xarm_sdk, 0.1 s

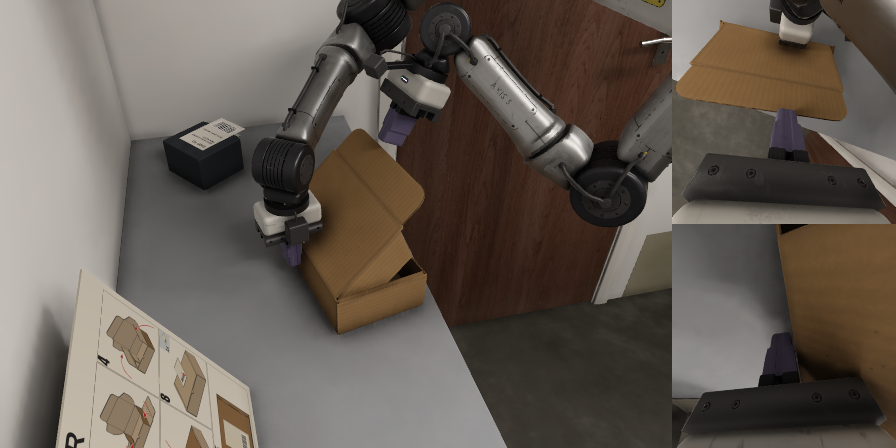R 578 -23 48, 0 0 -100, -100 -9 0, 0. L 400 -35 227, 46 4 -89, 9 -100 0, 0. Base. Camera 743 689 686, -25 -74 -62, -94 33 -1
right.set_servo_cartesian([578.2, -22.5, 47.8, 179.8, 0.1, -84.9])
right.set_gripper_position(0)
left.set_servo_cartesian([400.0, -34.6, 226.8, -179.8, -27.3, 5.0])
left.set_gripper_position(0)
base.move(0.0, 0.0, 0.0)

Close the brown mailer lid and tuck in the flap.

right.set_servo_cartesian([577.3, -22.8, 45.5, 180.1, 0.1, -84.9])
left.set_servo_cartesian([400.3, -35.3, 222.2, -179.9, -27.4, 5.0])
